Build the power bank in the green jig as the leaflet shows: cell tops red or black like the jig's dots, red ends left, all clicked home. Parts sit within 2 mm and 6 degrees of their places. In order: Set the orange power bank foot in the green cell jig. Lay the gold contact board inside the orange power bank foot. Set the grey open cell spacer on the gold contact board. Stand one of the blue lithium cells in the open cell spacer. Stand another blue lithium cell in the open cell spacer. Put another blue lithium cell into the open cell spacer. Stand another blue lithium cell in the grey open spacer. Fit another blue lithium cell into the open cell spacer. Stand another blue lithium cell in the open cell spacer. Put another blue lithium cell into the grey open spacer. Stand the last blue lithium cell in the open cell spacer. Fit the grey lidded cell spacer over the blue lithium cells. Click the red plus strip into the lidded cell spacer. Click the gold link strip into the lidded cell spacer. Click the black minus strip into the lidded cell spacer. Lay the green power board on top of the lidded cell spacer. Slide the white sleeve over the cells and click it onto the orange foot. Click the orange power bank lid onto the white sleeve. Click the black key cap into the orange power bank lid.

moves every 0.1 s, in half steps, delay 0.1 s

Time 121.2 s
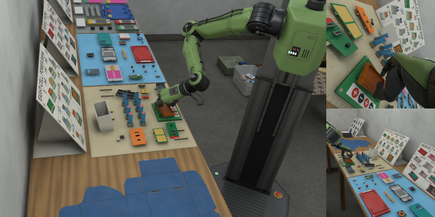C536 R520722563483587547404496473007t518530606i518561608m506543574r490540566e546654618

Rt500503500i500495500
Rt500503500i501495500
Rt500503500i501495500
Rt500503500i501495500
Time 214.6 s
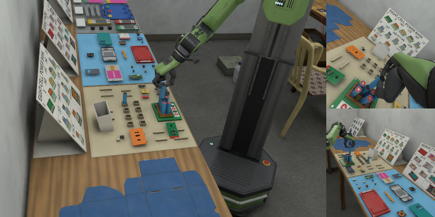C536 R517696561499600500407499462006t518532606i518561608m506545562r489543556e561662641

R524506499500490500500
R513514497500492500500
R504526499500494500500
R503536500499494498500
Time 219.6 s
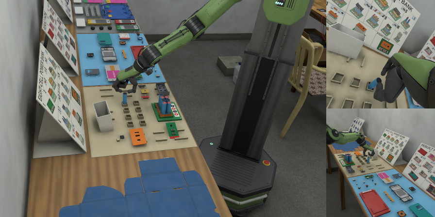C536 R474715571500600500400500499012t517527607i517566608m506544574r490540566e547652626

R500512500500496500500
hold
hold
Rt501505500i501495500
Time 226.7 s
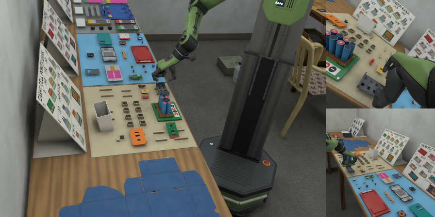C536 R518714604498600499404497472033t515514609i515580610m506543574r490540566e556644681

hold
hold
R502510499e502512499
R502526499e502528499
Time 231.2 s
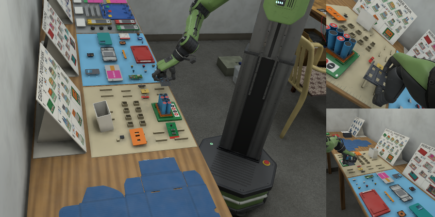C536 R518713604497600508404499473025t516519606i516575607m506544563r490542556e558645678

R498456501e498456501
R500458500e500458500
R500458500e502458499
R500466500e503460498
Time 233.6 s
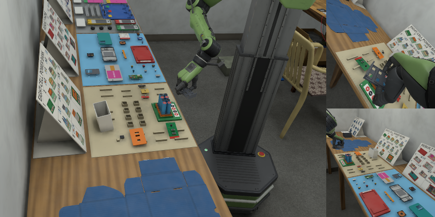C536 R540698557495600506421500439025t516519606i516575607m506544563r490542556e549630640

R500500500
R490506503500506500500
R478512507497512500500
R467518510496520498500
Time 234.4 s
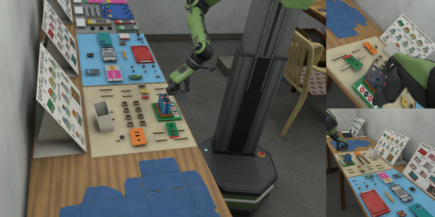C536 R530704560497600504411499454025t516519606i516575607m506544563r490542556e549629640

R457522513494524499500
R467516510496520501500
R476512508496514501500
R488506504498508501500
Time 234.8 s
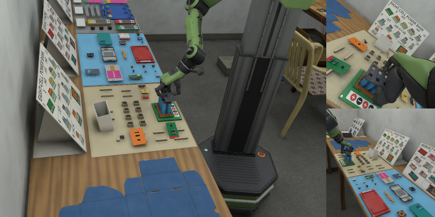C536 R521709563498600500404498472025t516519606i516575607m506544563r490542556e549630638

hold
R500498500
hold
hold
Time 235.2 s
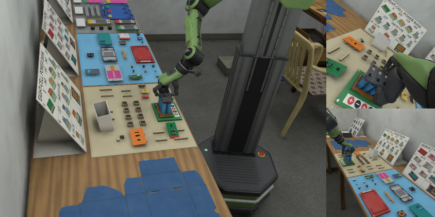C536 R520709564497600500403497475025t516519606i516575607m506544563r490542556e549630638

R502502499499500498500
R502506499
R503510500499500498500
R501512502
R500514500500500497500
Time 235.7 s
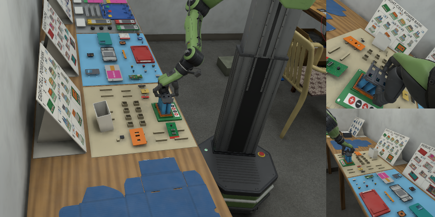C536 R520711563498600499403498475025t516519606i516575607m506544563r490542556e549630638

R500514500
hold
R500502500
hold
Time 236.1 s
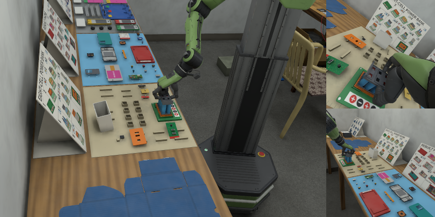C536 R520713563500600499403499475025t516519606i516575607m506544563r490542556e550632637

hold
R500502500
R500504500499500498500
R500504500
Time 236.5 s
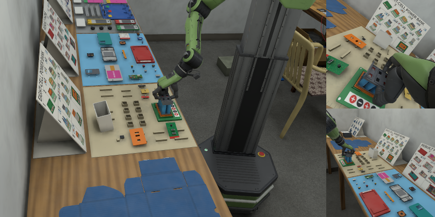C536 R520714563500600499403499475025t516519606i516575607m506544563r490542556e551632637

R500504500t500506499i501494499r500501500
Rt500502500i500498500
Rt500499500i500501500r500499500
Rt500498501i500502500r500499500
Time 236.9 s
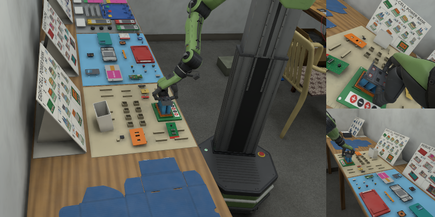C536 R520715563500600498403500475025t516519606i516575607m506544563r490543556e551632637

Rt499497502i499503501
Rt499496502i499503502
hold
Rm500499504r500499504
R500498500m500499507r500499505
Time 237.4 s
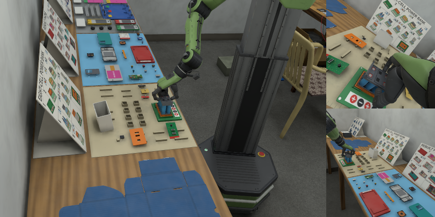C536 R520715563500600498403500475032t515515609i515579609m506544563r490542556e551632637

R500488500498500501500m500498507r500499508
R498476501498500504500m500500506
R495464509499500506500m500500504r500500505
R488458520499500508500t501504498i501496498m500501504r500500503
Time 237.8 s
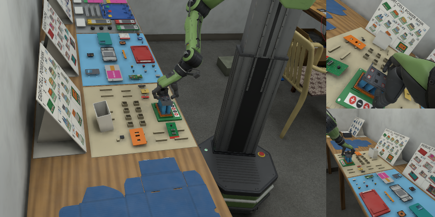C536 R519712563499600497403498475032t515514609i515579610m506543571r490540563e549631638

R469464539496502508500t502512497i502488498
R451478558495504506500t502511498
R445496566491506502500t501510499i501489500
R443512567490506497500t501507500i501495500
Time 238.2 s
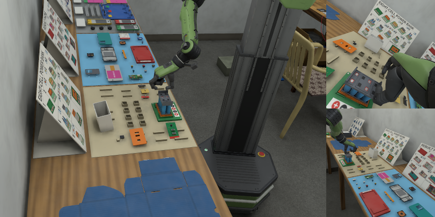C536 R513705572493600495403492477019t517523607i517570608m506544575r490540566e541619643

R443528564491508492500i500495500
R448540560490510490500t500503500i500496500
R460550549490510490500t499495499i500497499m500500499
R470554536490510490500t500499499i501494498m500500498r500500498
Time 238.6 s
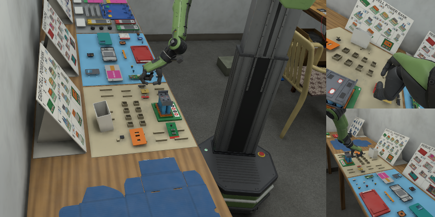C536 R501710585498599488402496483008t518530607i518563608m506544575r490540566e537611647

R483550521492510493500t500502500i500499500m499500500r500499500
R493538508498508497500t501503501m500500501
R498520501t500503500m500500501r500500501
R499506498t500502499i500498499m500500499r500501499
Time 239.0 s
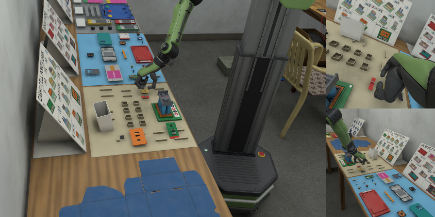C536 R497721591502598482400501490007t517530606i518561608m506543574r490540566e543619647

Rt500502500i500501500m499500500r500501500
Ri500501500m500500501
R500500500m500500501
R501510489
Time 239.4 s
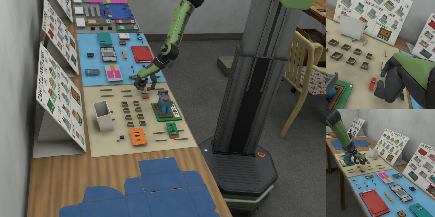C536 R497722591502598483400500490005t518532606i518561607m506543574r490541566e543620646

R504520479
R502520483
R501518494
R500514500
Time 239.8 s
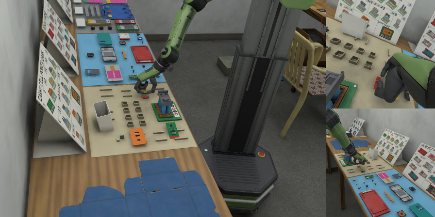C536 R497725588502598483400500490005t518533607i518562608m506543575r490541566e546625644

R500510500500500500500
R500506500500500500500
R502502499
hold
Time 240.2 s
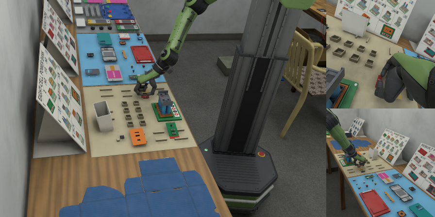C536 R497728588503599483400501490005t518533607i518562608m506543575r490541566e547627642

Rt500504500i500496500
Rt500505500i500495500
hold
Ri501495500
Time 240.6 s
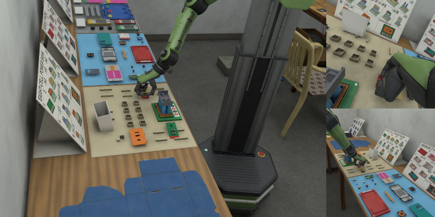C536 R497728588503599483400501490001t518535607i518559608m506543574r490541566e547627642

Ri501495500
Ri501495500
Rt500502500i500496500
Rt500504500i500497500
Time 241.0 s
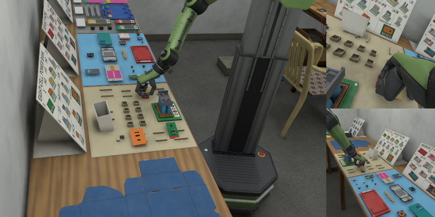C536 R497728588503599483400501490000t518538607i519554608m506543574r490541566e547627642

hold
Rt500500499
Rt500502498i500496498m500500499r500500499
R500494500t500503497i501495497m500500497r500500497
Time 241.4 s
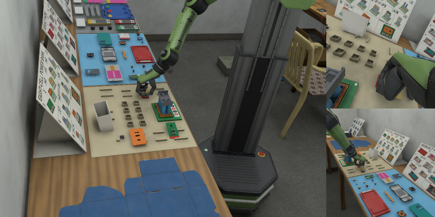C536 R497727588503599483400501490000t518539607i519552609m506543574r490541566e547627642

R500486500
R500476500498500501500t501505497i501495496m500500497r500500497
R500470500m500500497r500500497
R501480502m500500497
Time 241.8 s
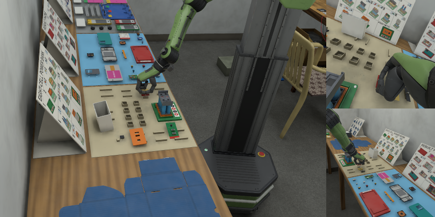C536 R497724588502598482400500491000t517539606i519552608m506543571r490541563e546624644

R501494502500500500500t501505498m500500497r500500497
R502500499
Rm500500497r500501497
R502496499
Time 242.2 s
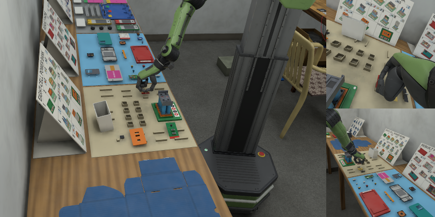C536 R497722588502598482400500490000t517539606i519552608m506543568r490541559e544622645

R502478496501496502500m500500497r500501498
R504458492502494503500
R517444477504492505500m500501498r500501498
R532436460503492508500
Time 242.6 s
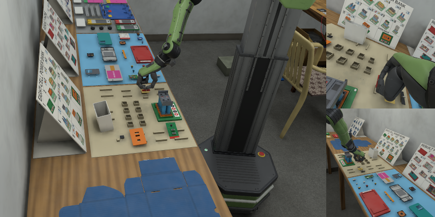C536 R498716586500599483401498487000t517539606i519552608m506543565r490542557e541618646

R545440444505496509500
R554448433502498509500
R560460423498498504500
R561474422497500500500
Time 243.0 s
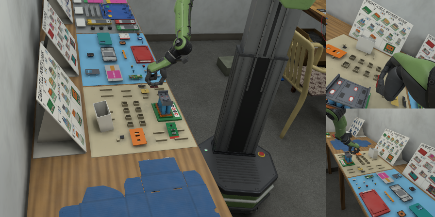C536 R507703573495599485402492484000t517539606i519552608m506544564r490543556e537612644

R558490425496500495500
R550506434494500492500
R536520455495502491500
R520528474497502492500
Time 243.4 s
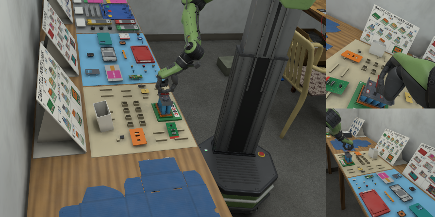C536 R519702558498598482401496485000t518539606i519552608m506544564r490543556e543624639

R507520489499502496500
hold
hold
hold
R503510500499500498500
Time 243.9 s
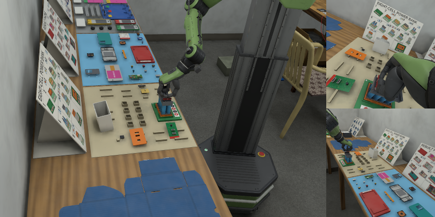C536 R521706555501598481401498486000t518539606i519552608m506544564r490543556e548629637

R503518500500500497500
R501518502500500497500
R500514500
R500508500
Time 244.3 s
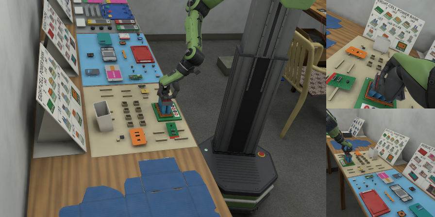C536 R521709556503598481401500486000t518539606i519552608m506544564r490543556e549631636

R500504500t501503499i501495497m500501499
R500502500t500501500i500498499m500500499
R500502500500500500500t500499500i500501500m500499500
Rt500498500i500503500m500499501
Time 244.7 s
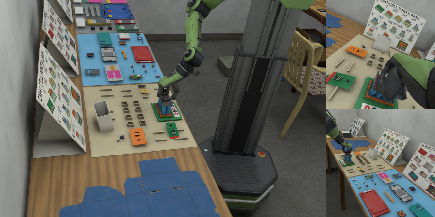C536 R521710556503598481401500486000t518539606i519552608m506545563r490543556e550632636

Rt500496500i500504500
Rt500493501i499509500m500500503r500499502
Rt500496500i499507500m500500506r500499505
Rm500500506r500499506
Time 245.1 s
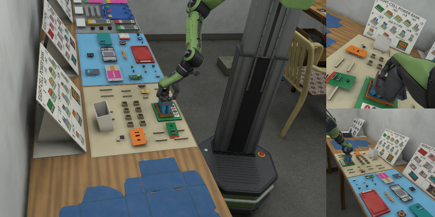C536 R521710556503598481401501486000t517535607i519556608m506544564r490543556e550632636

Rm500500506r500499506
Rm500500505r500499505
R502500499501498502500m500499503r500499504
R503504500507488502500m500500502
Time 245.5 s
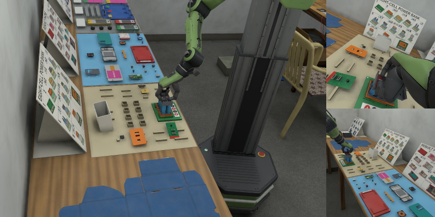C536 R521710556503598481401501486004t517533606i518561608m506544572r490541563e550632636

R504510502511478504500
R501514502510484503500
R497516502506494501500
R498516504
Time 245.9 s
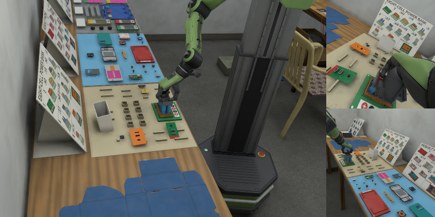C536 R522712556503599488403500475004t517533606i518561608m507543574r490540566e551632635

R496518505502500499500t500499501
R495518504
hold
R497510502
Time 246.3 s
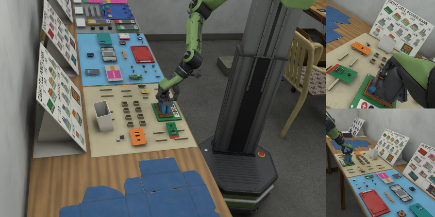C536 R522712556503599488403500474004t518534605i518561606m507544574r490540566e551633635

R498502501500502500500t500498502i499500502
R498494501t500498502
R500490500t500498502i499501502
R503490500498500501500
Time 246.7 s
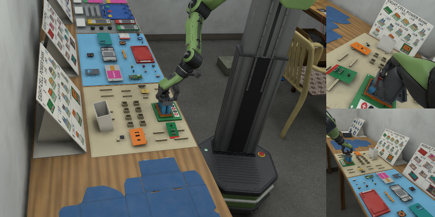C536 R521712556503599488403499475005t518532606i518561608m507544574r490540566e550632636

Rt500501500i500500499
Rt500501499
hold
hold
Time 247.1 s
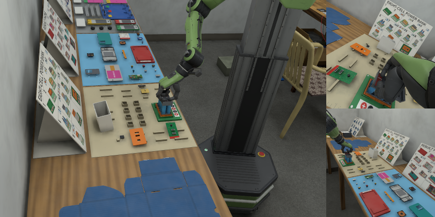C536 R522710556502599487403499475005t518532607i518561608m507544574r490540566e550631636

hold
R500490500
R500478503500500503500
R491472517502500506500
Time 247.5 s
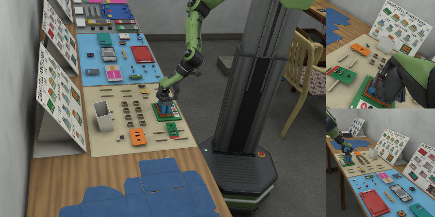C536 R522710556502599487403499475005t518533606i518561608m507544574r490540566e549631636

R479472534507498509500
R467484556513498510500
R461496571516500511500
R458506576517500509500
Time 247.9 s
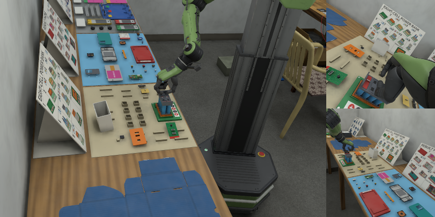C536 R517704563496600492404494474005t518533606i518561608m507544574r490540566e544624640

R456514574516500508500
R456518574515502506500
R456522574515502506500
R457528572514502505500
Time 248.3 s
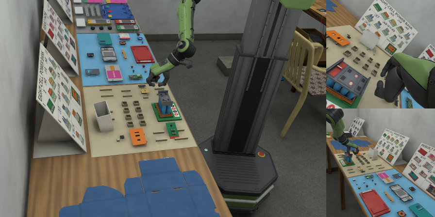C536 R507707581490599504404491473005t518533606i518561608m507544574r490540566e539616645

R458534570511504501500
R465536563510504500500
R470538553507504499500
R480536536503504498500
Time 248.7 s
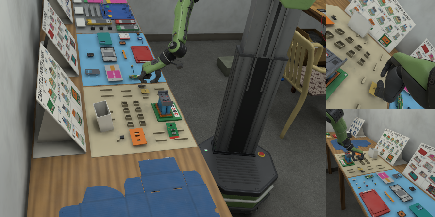C536 R499713595489599513404492475005t518533606i518561608m507544574r490540566e540616647

R489532519500504497500
R495518506
hold
R500498500
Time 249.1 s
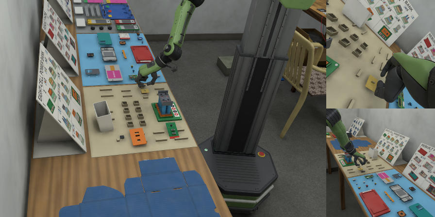C536 R496721602491598515403495477005t518533606i518561608m507544574r490540566e543620647

hold
hold
hold
R500512497502500499500
R501524494500500497500
